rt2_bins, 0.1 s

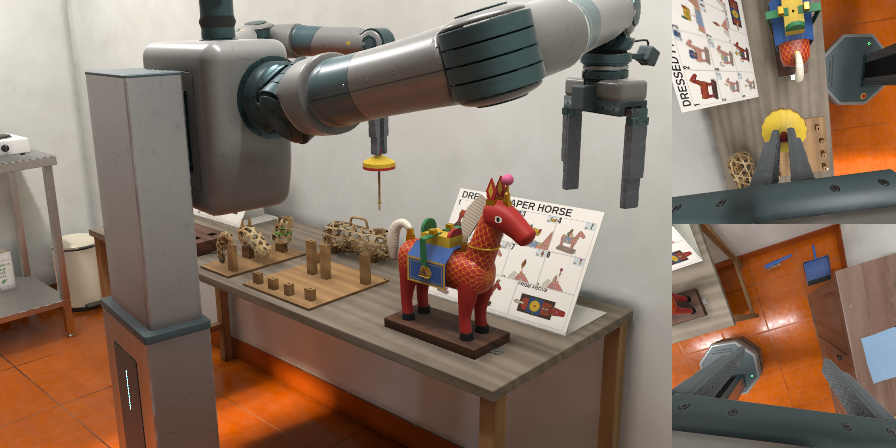R 383 -577 1173, 0 0 -100, -29 -96 0, 128. L 570 198 1123, 0 0 -100, -99 -13 0, 13. Base. Camera -555 -1248 1427, 54 80 -26, 82 -57 -4

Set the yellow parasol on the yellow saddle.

0 128 128 128 128 128 128 0 126 109 134 128 128 128 236 128 128 128
